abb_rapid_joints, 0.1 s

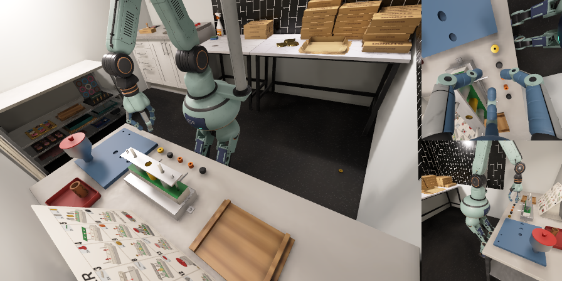R joints -2 3 131 -1 38 -130, 325 11 977, 0 0 -100, -67 74 0, 38, tips 0 -28 146, 22 13 145, -24 14 145. Torso joints 271. Base. Camera 633 653 1397, -54 -53 -65, -58 79 -17
MoveAbsJ [-2.0,2.8,130.9,-0.8,38.0,-129.7], vmax, fine, tool0;
g_MoveTo 38.0;
Set_thumb [0.0,-27.6,145.7];
Set_index [22.4,13.1,145.2];
Set_middle [-23.6,14.1,145.3];
Set_torso [271.0];
Set_base [0.0,0.0,0.0];

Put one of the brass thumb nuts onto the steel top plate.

MoveAbsJ [1.1,7.2,135.5,-0.9,29.2,-129.3], vmax, fine, tool0;
g_MoveTo 36.1;
Set_thumb [0.0,-25.5,145.1];
Set_index [21.0,12.5,144.8];
Set_middle [-21.2,12.2,144.7];
